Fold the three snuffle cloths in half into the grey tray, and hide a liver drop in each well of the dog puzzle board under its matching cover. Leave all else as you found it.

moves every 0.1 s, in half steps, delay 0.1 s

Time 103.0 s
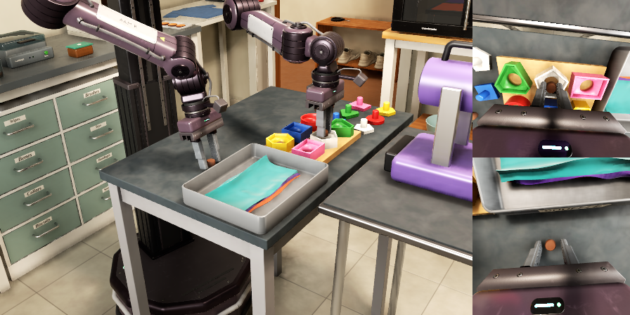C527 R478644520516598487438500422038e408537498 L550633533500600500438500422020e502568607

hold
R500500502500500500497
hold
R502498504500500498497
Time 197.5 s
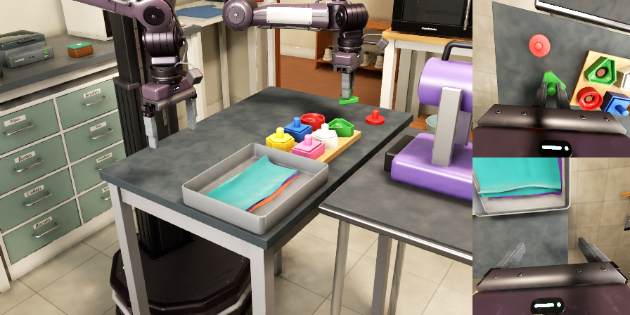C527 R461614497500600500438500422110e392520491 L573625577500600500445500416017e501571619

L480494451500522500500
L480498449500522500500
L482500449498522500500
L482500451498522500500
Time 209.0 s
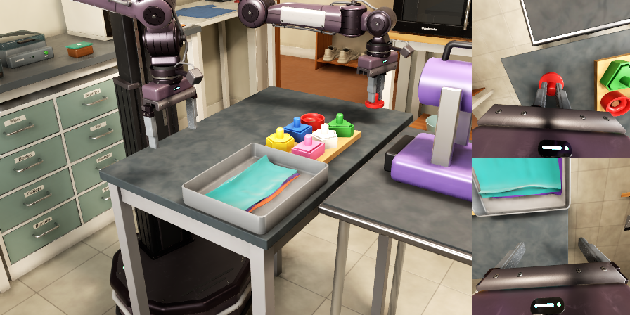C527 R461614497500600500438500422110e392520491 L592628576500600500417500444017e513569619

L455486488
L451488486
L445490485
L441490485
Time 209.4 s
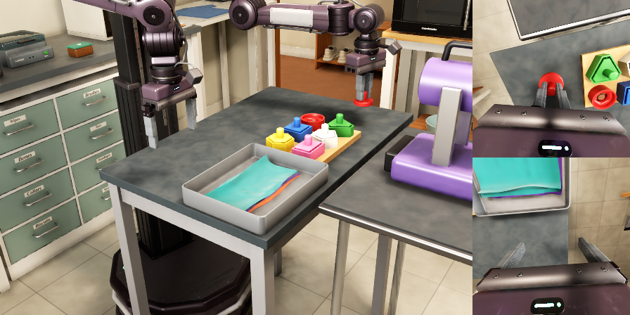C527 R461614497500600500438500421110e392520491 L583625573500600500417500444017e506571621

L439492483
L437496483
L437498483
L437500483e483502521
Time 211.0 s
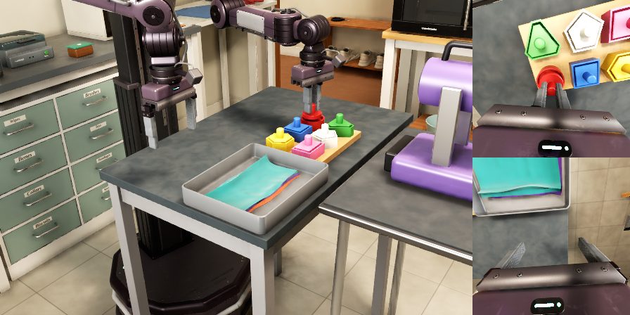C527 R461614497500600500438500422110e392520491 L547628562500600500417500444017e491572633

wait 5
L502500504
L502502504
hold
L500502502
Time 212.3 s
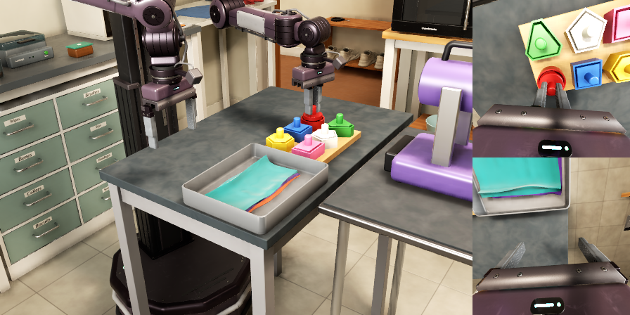C527 R461614497500600500438500422110e392520491 L547630562500600500417500444017e491572633

L498506502
L498506502
L498506502
L500506502
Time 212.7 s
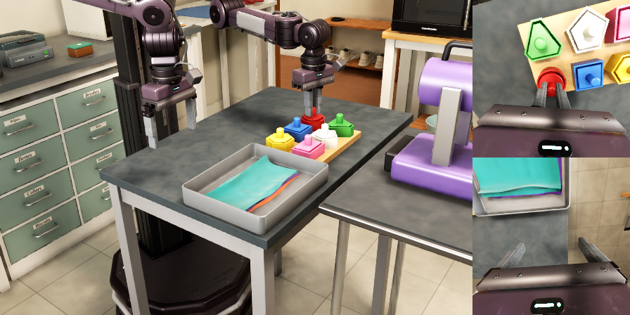C527 R461614497500600500438500422110e392520491 L547631562500600500417500444017e491572633

hold
hold
hold
L500502502500500500523
hold
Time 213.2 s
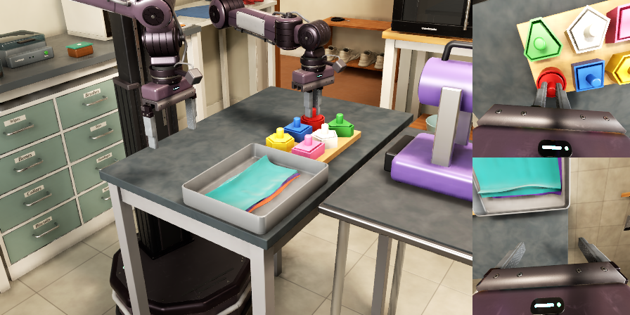C527 R461614497500600500438500421110e392520491 L547632562500600500417500444017e491572632

hold
hold
hold
hold
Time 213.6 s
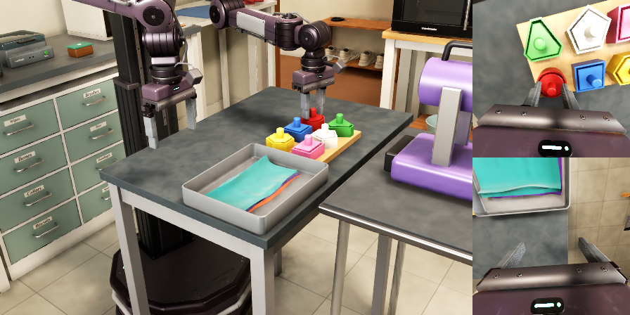C527 R461614497500600500438500421110e392520491 L547632562500600500417500444040e491572632

hold
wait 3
Le508500490
hold
hold
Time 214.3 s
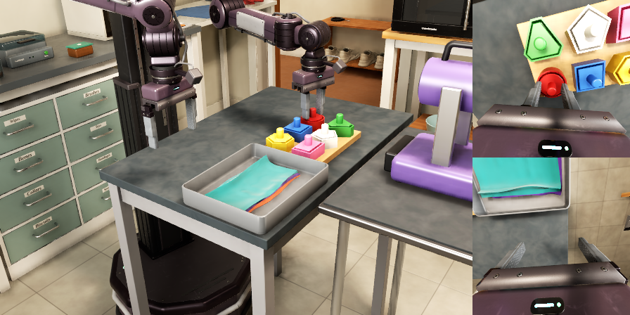C527 R461614497500600500438500422110e392520491 L547632562500600500417500444040e491572632

L500488502e512502493
L500478502
L500474502
L498476504
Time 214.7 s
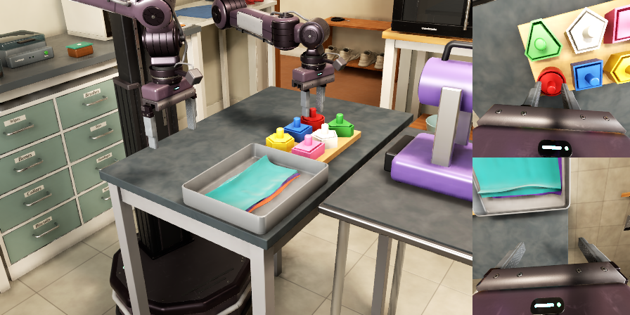C527 R461614497500600500438500421110e392520491 L547630562500600500417500444040e493572632

L500476508
L503478512
L505480522
L509482532500500500509e509498512
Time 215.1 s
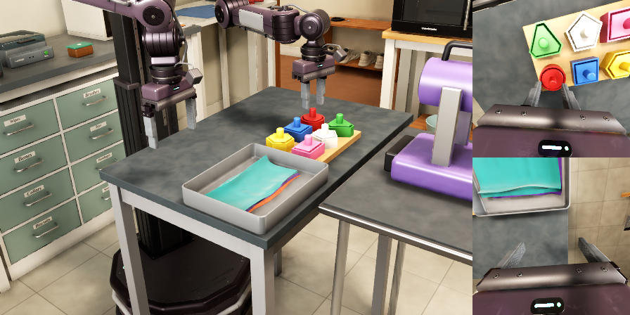C527 R461614497500600500438500421110e392520491 L547625563500600500417500444040e495572634

L512484539e507498516
L514486543500500500519
L514488549
L515486553500500502512
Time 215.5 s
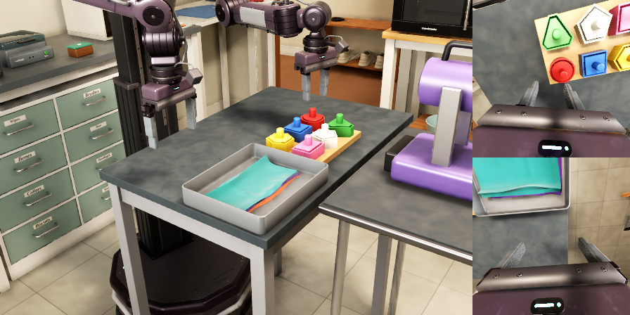C527 R461614497500600500438500422110e392520491 L550621571500600500417500444058e495572639

L515486557
L517488559500502500510
L517488559
L519488559500500500511
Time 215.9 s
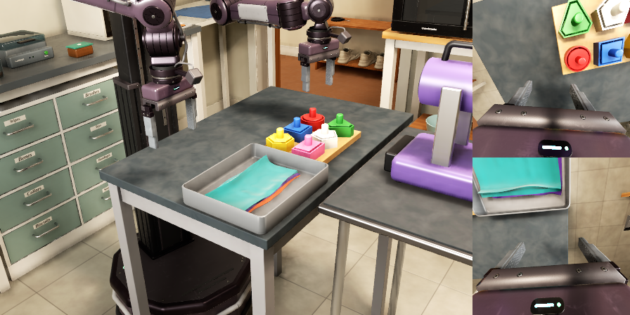C527 R461614497500600500438500422110e392520491 L554618583499600500417499444080e491571643

L517488557
L517490555500500500510
L517492555
L514492551502500500508
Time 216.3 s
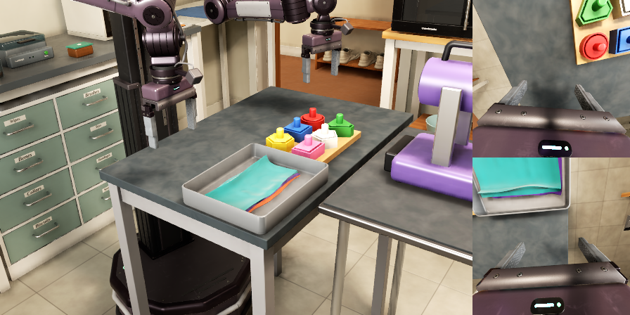C527 R461614497500600500438500421110e392520491 L558616595499600499417499444102e486570645

L512492545
L512492541
L510494534
L507496526
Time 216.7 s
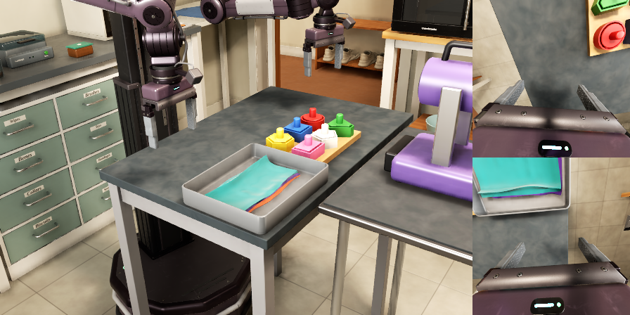C527 R461614497500600500438500421110e392520491 L561614605499600500417499444110e484570645

L503498516
hold
hold
hold
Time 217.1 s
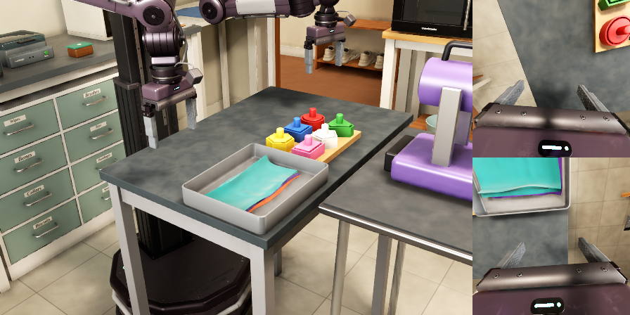C527 R461614497500600500438500422110e392520491 L562614609499600500417499444110e483570645

hold
hold
hold
hold
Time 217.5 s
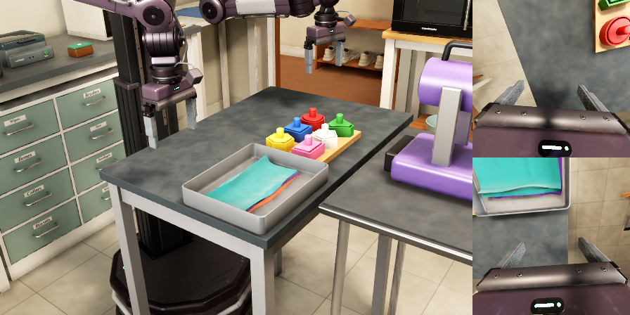C527 R461614497500600500438500421110e392520491 L562614609499600500417500444110e483570645

hold
hold
hold
hold
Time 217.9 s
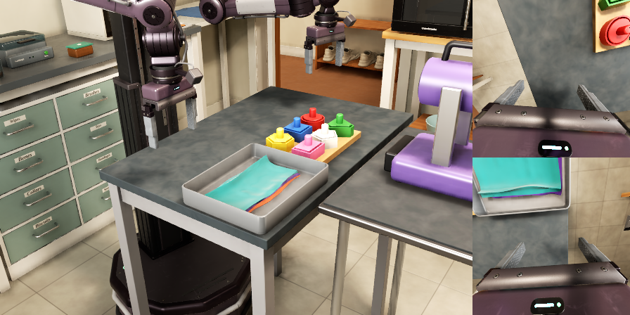C527 R461614497500600500438500421110e392520491 L562614609499600500417500444110e483570645

done
